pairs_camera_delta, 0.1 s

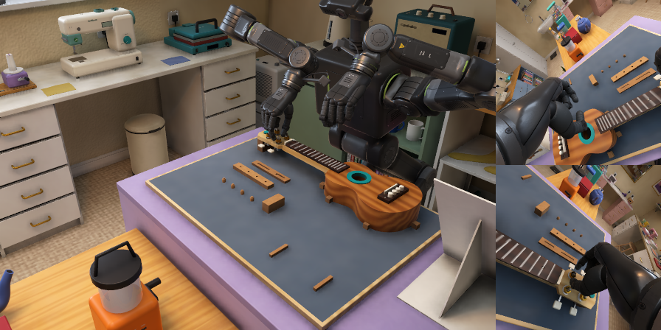R 90 -89 1308, 1 86 51, -79 32 -53, 10, tips 15 29 124, 15 65 125, 6 44 74, -10 40 66, -21 39 60. L 219 -97 1112, 0 86 51, 77 -33 55, 10, tips 17 -29 106, 17 -65 108, 6 -43 74, -10 -40 66, -21 -39 59. Base. Camera 686, -1 -86 -51

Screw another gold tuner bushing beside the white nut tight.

R: position x=+0 y=+3 z=+1 rotation rx=-0.3 ry=-23.3 rz=-13.7 grip=-1 thumb thumb_x=+0 thumb_y=+1 thumb_z=+0 index index_x=+0 index_y=+0 index_z=+0 middle middle_x=+0 middle_y=+0 middle_z=+0 ring ring_x=+0 ring_y=+0 ring_z=+0 little little_x=+0 little_y=+0 little_z=+0 | L: position x=+0 y=+0 z=+0 rotation rx=-0.1 ry=+0.0 rz=-0.1 thumb thumb_x=+0 thumb_y=+0 thumb_z=+0 index index_x=+0 index_y=+0 index_z=+0 middle middle_x=+0 middle_y=+0 middle_z=+0 ring ring_x=+0 ring_y=+0 ring_z=+0 little little_x=+0 little_y=+0 little_z=+0 | base forward=+0 left=+0 turn_left=+0.0
